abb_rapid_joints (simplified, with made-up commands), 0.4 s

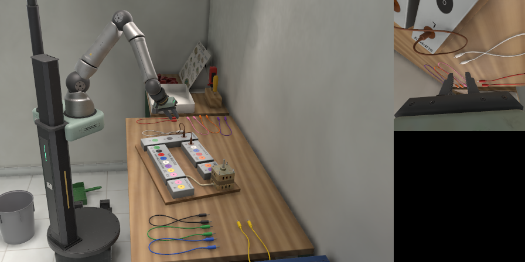R joints 24 33 -46 128 93 47 17, 338 -382 975, 55 -13 -82, -28 90 -33, 29. Torso joints 581. Base. Camera -1088 -1636 1805, 72 55 -43, 63 -78 5
MoveAbsJ [24.3,33.2,-46.1,127.6,92.8,47.4,16.6], v10, fine, tool0;
g_MoveTo 28.7;
Set_torso [581.1];
Set_base [0.0,0.0,0.0];

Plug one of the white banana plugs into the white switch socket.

MoveAbsJ [27.7,37.1,-38.5,135.4,123.1,53.6,17.2], v100, fine, tool0;
Set_base [-0.1,-0.2,0.0];
